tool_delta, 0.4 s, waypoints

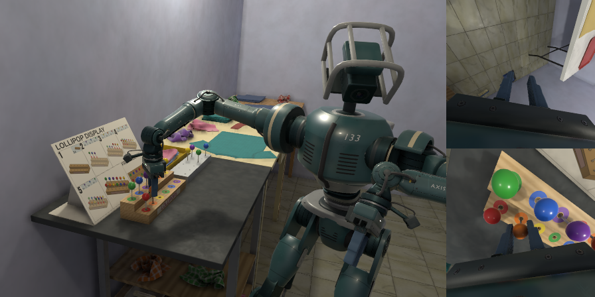R -215 574 1142, 1 100 0, -46 0 89, 25. L 322 478 668, -38 82 -42, -54 -57 -61, 28. Base. Camera 659, 2 33 94, 100 -7 0

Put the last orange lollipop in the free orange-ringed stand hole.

R501500506500500500495 L500500500500500500500 B500500500
